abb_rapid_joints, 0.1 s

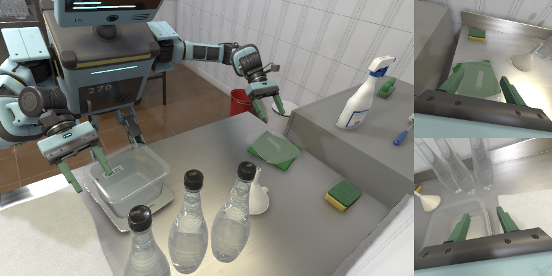R joints 96 43 -41 113 -137 80 42, 651 -218 140, 80 19 -57, 18 -98 -8, 60. L joints 110 71 -63 107 -118 55 33, 648 388 133, 82 -11 -57, -14 -99 -1, 80. Torso joints 284. Camera 1078 -260 566, -61 51 -61, 58 81 9
T_ROB_R: MoveAbsJ [96.1,42.6,-41.4,112.9,-136.6,79.9,42.3], vmax, fine, tool0;
T_ROB_R: g_MoveTo 59.9;
T_ROB_L: MoveAbsJ [110.3,71.0,-63.3,107.3,-118.4,54.9,32.7], vmax, fine, tool0;
T_ROB_L: g_MoveTo 80.0;
Set_torso [283.8];

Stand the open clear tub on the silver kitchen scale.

T_ROB_R: MoveAbsJ [98.9,46.4,-38.5,114.8,-130.5,82.7,38.7], vmax, fine, tool0;
T_ROB_R: g_MoveTo 72.9;
T_ROB_L: MoveAbsJ [110.3,71.0,-63.3,107.3,-118.4,55.0,32.8], vmax, fine, tool0;
